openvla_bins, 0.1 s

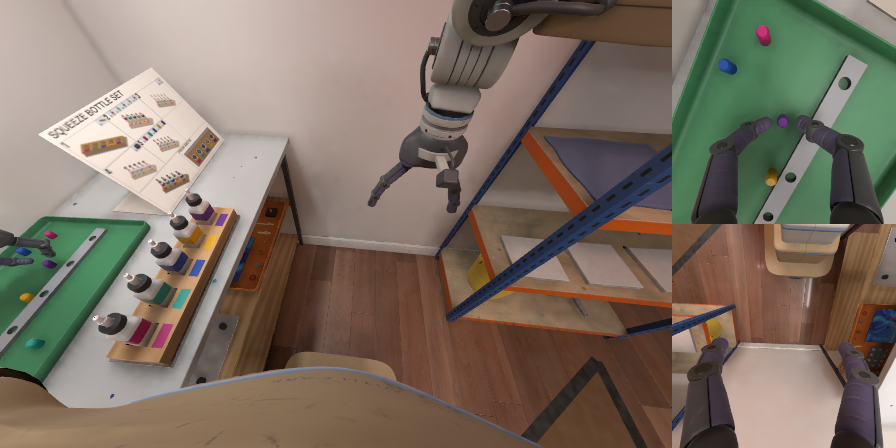R 143 -39 421, 0 62 79, -99 -9 7, 126, tips 0 -74 146, 0 74 147. L -742 82 556, -12 39 91, 90 -35 27, 26, tips 0 22 146, 0 -21 146. Base. Camera 1378, 0 -61 -79

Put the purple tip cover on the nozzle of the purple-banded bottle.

128 128 128 128 128 128 255 128 128 128 128 128 128 128 132 132 128 128 128 37 128 126 128 128 130 128 128 128 128
